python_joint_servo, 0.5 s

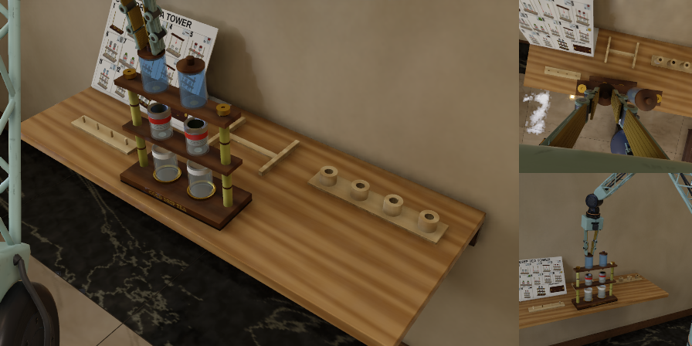R joints -22 32 98 -8 42 40, 802 273 398, 17 -4 -98, -21 -98 0, 32. Torso joints 162. Base. Camera -164 -387 957, 72 30 -63, 39 -92 0
arm.servo_j([-0.379, 0.554, 1.714, -0.145, 0.734, 0.690])
arm.gripper.move(0.032)
torso.move(0.162)
base.move(0.000, 0.000, 0.000)

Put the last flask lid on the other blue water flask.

arm.servo_j([-0.382, 0.519, 1.677, -0.134, 0.812, 0.677])
arm.gripper.move(0.065)
